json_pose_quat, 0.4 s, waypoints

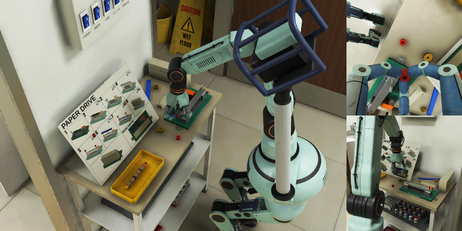R 362 78 105, 0 0 -100, 99 -14 0, 13, tips 0 -13 131, 13 7 131, -13 7 131. Base. Camera -7 1120 1272, 24 -65 -72, -94 -34 0
{"arm": {"position": [0.362, 0.078, 0.105], "rotation": [0.001, -0.755, -0.655, -0.002], "gripper": 0.013, "thumb": [0.000, -0.013, 0.131], "index": [0.013, 0.007, 0.131], "middle": [-0.013, 0.007, 0.131]}, "base": [0.000, 0.000, 0.000]}

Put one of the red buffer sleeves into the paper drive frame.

{"arm": {"position": [0.357, 0.010, 0.110], "rotation": [-0.001, -0.756, -0.655, 0.003], "gripper": 0.000, "thumb": [0.000, -0.011, 0.129], "index": [0.006, 0.004, 0.127], "middle": [-0.007, 0.004, 0.127]}}
